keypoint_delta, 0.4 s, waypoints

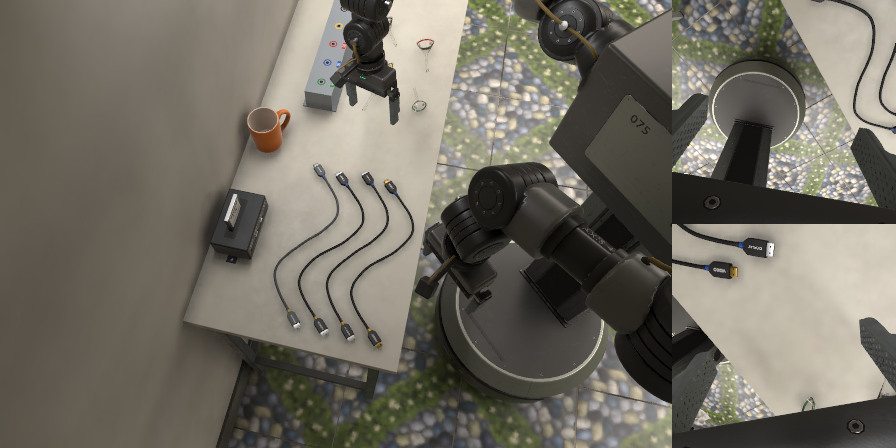R 55 1044 765, 9 97 -22, -77 21 61, 110. L 164 868 290, 0 100 0, -52 0 85, 110. Camera 1203, -3 91 41, 100 3 0

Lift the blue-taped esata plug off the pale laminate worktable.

R494540431538502556490498458 L500500500
